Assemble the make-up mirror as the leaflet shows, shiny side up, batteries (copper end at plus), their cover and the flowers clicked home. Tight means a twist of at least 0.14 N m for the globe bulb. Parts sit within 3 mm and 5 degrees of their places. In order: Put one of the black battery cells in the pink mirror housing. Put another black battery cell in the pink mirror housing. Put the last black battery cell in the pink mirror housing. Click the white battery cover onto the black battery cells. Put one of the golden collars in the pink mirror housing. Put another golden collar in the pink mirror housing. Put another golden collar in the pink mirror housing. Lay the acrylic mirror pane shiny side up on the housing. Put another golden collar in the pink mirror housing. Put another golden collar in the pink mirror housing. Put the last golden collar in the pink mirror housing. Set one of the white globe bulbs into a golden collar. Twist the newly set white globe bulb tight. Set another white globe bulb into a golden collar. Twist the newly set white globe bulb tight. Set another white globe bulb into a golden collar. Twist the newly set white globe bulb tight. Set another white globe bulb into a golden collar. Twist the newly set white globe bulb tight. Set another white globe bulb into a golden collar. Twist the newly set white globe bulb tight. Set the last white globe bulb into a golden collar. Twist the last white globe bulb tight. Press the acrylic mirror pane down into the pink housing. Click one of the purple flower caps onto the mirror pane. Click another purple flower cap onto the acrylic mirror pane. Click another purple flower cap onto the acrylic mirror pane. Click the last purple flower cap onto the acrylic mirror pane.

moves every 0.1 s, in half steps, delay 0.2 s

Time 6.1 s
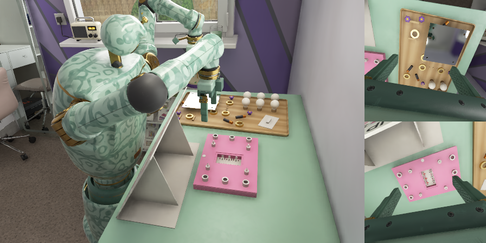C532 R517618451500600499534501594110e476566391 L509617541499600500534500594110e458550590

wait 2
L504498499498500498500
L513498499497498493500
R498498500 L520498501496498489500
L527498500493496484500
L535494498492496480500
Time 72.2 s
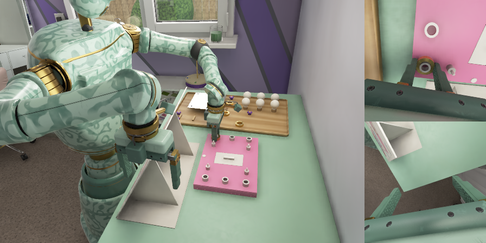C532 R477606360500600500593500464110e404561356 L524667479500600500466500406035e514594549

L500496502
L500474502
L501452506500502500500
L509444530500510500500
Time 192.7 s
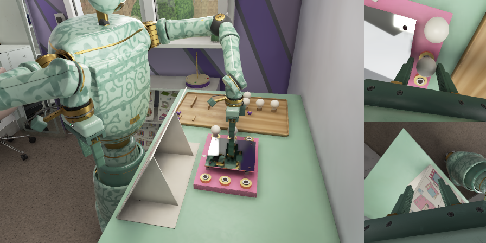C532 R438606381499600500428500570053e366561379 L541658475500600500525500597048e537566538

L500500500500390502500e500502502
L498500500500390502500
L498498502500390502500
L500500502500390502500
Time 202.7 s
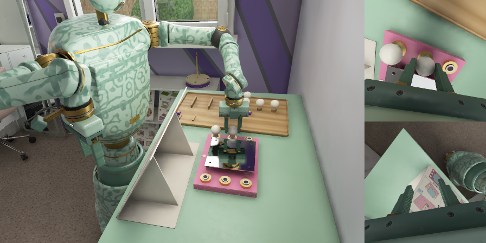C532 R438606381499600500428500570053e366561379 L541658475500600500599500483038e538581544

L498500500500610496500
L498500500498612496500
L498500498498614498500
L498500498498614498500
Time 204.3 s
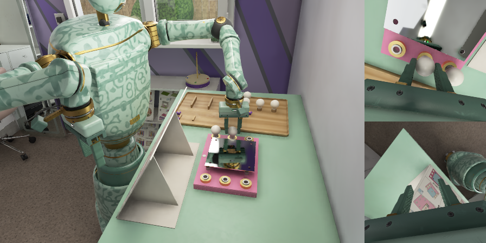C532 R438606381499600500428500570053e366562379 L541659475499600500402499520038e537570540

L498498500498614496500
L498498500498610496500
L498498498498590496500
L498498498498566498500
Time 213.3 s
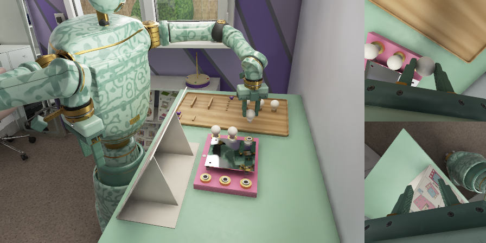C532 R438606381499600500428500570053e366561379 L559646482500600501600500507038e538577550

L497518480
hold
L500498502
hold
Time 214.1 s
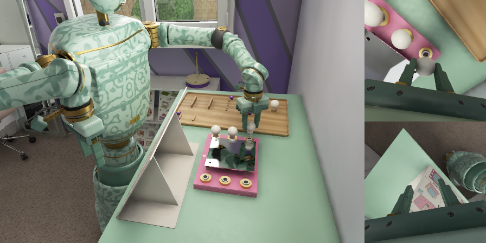C532 R438606381499600500428500570053e366562379 L557651470500600500597500523038e537580539

L500534502
L500524500
L500512500
L500506500500502498500
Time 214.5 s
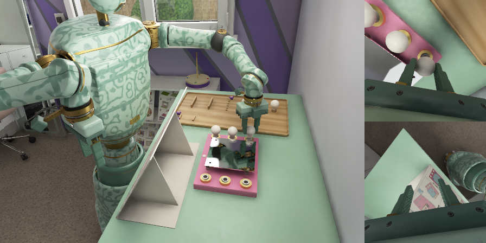C532 R438606381499600500428500570053e366562379 L557657471500600500597500523038e537583538

L500502500500522500500
L500502500500546498500
L500502500500574498500
L500502500500598498500
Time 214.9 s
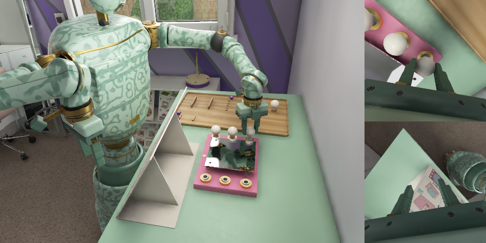C532 R438606381499600500428500570053e366562379 L557657471500600500599500517038e537583538

L500502500500610496500
L500502500498612496500
L500502500498612496500
L500502500498612494500
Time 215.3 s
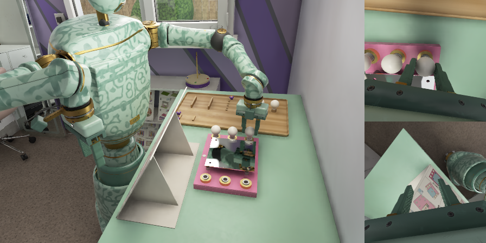C532 R438606381499600500428500570053e366562379 L557658471499600501584501446038e537582537

L500502498496612494500
L500502498496612496500
L500502498496612496500
L498502498494612498500
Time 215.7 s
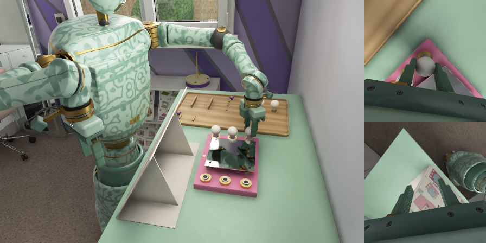C532 R438606381499600500428500570053e366562379 L557658471500600502520502402038e537579536

L498502500494612498500
L498502500496612500500
L498502500496612500500
L498502500496612500500
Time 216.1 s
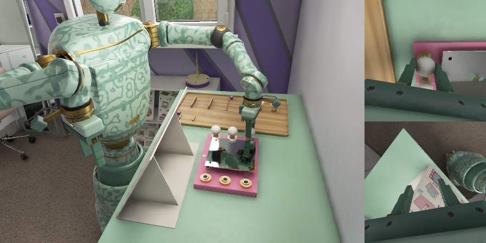C532 R438606381499600500428500570053e366562379 L557658471501600501443501418038e537578536

L498502500498612500500
L498502500498610500500
L498502500498612498500
L498502500500612498500
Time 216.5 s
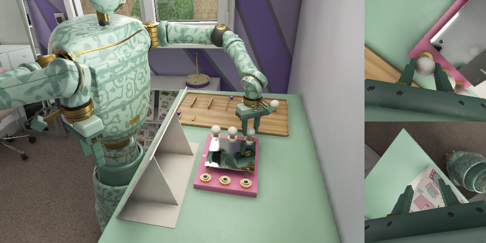C532 R438606381499600500428500570053e366562379 L557658471500600500401500484038e537576535

L500502500500612498500
L500502500498610496500
L500502500498610496500
L500502500498610496500
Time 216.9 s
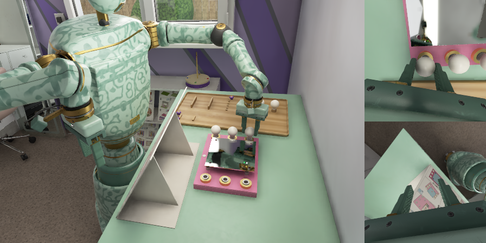C532 R438606381499600500428500570053e366562379 L557658471499600501420499560038e537575535

L500502498496612496500
L500502498496612496500
L500502498496612496500
L500502498494606496500
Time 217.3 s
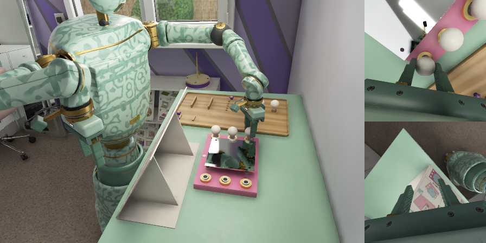C532 R438606381499600500428500570053e366562379 L557658471499600502487498599038e536574533

L500502498496590498500
L500502498496564500500
L500502498496536500500
hold
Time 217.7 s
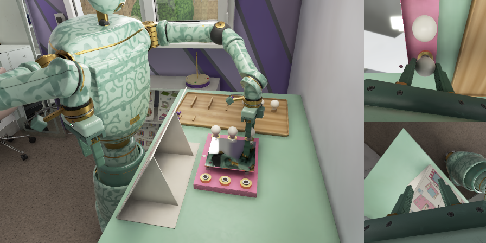C532 R438606381499600500428500570053e366562379 L557658471501600502554498584038e536573533

hold
L500502498498500502510
L500500498498498502509
L500500498498478502500
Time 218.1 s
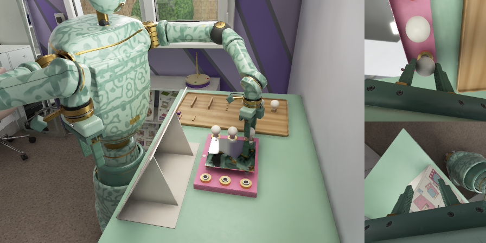C532 R438606381499600500428500570053e366562379 L557658471501600501562499578038e536573533

L500500498498454502500
L500500498498424502500e500500500
L498498500498400502500
L498498500498390502500
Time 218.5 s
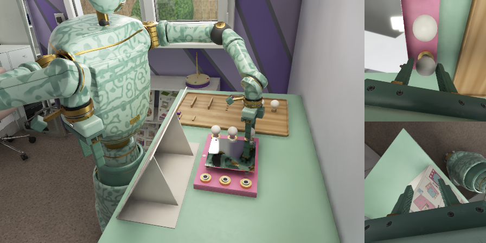C532 R438606381499600500428500570053e366562379 L557658470500600501543499590047e536573533

L500498502500390502500
L500500500500390502500
L500500500500390502500
L498500502500390502500
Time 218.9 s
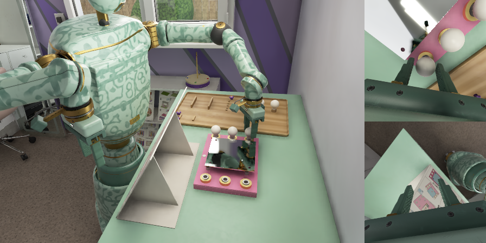C532 R438606381499600500428500570053e366561379 L557658470500600501466499594047e536574534

L500498502500390502500
L500498500500390502500
L500498500500390502500
L500500502500390502500
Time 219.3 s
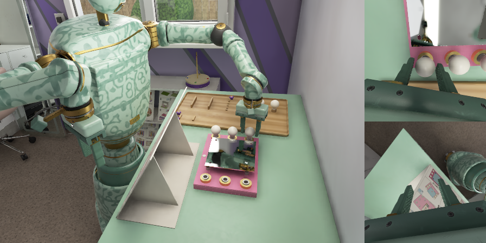C532 R438606381499600500428500570053e366561379 L557658470500600500409500541047e537575535

L498500502500390502500
L498500500500390502500
L500498500500390502500
L500498500500390502500
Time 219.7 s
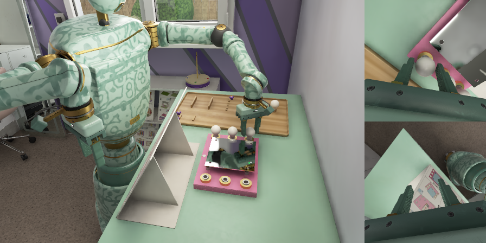C532 R438606381499600500428500570053e366561379 L557658471500600500407500464047e537576536

L500500502502390502500
L498500500502390502500
L500498500500390502500
L500498500500390502500
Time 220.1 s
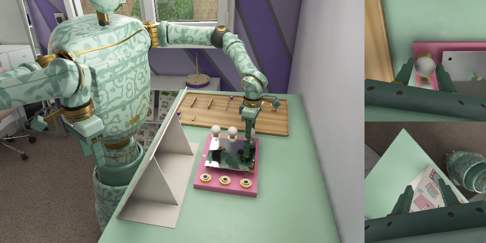C532 R438606381499600500428500570053e366561379 L557658471500600500462500408047e537578536

L500500502500390502500
L498500502500390502500
L500498502500390502500
L500498500500390502500e500502500
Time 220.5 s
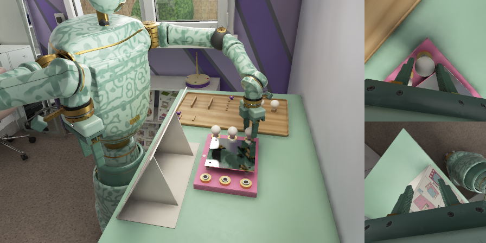C532 R438606381499600500428500570053e366561379 L557658470500600500539500408047e537580537

L498500500500390502500
L498500500500390502500
L500500502500394504500
L500498502500412502500
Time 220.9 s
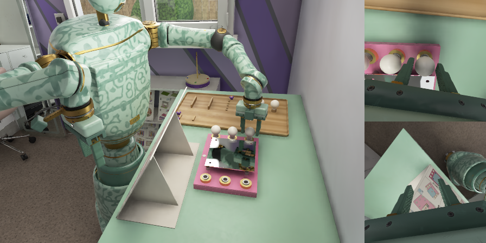C532 R438606381499600500428500570053e366561379 L557658470501600500594499465047e537581537

L500498500502436502487
L498500500502466500500
L500500500500488500500
hold
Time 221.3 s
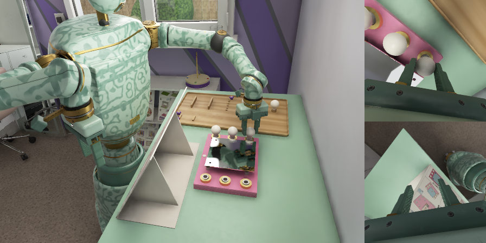C532 R438606381499600500428500570053e366561379 L557658470500600501598500521038e537583538

L500500500500504500500
L500500500500522500500
L500500500498546500500
L500500500498576498500
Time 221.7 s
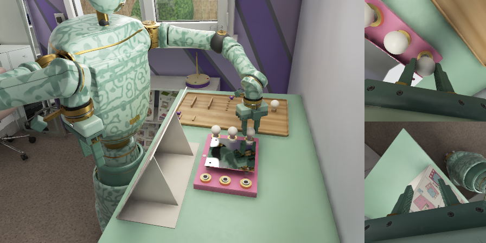C532 R438606381499600500428500570053e366561379 L557658470500600501598500521038e537584538

L500500500500598498500
L500500500500608498500
L500500500500612496500
L500500500498610496500
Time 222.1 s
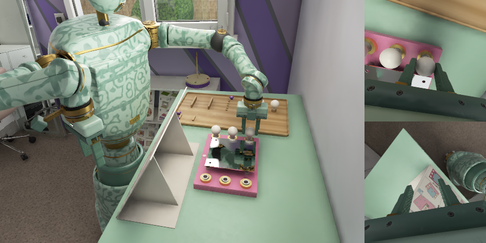C532 R438606381499600500428500570053e366561379 L557658471499600500593501463038e537582537

L500500500498610496500
L500500500498610496500
L500500500498610496500
L498500500496610498500
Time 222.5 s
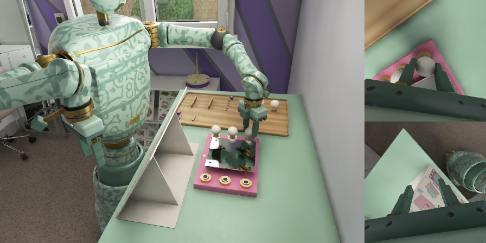C532 R438606381499600500428500570053e366561379 L557658471500600501538501408038e537580536

L498500500496610498500
L498500500498610498500
L498498500498610498500
L498498500498610498500
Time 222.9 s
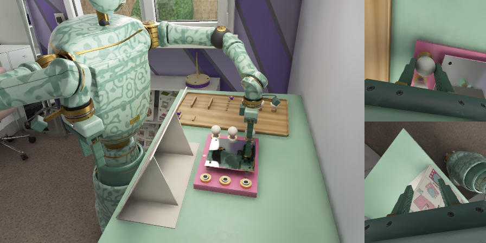C532 R438606381499600500428500570053e366561379 L557658471500600500470500405038e537578536

L498498500498610498500
L498498500500610498500
L498498500500610498500
L498498500500610498500
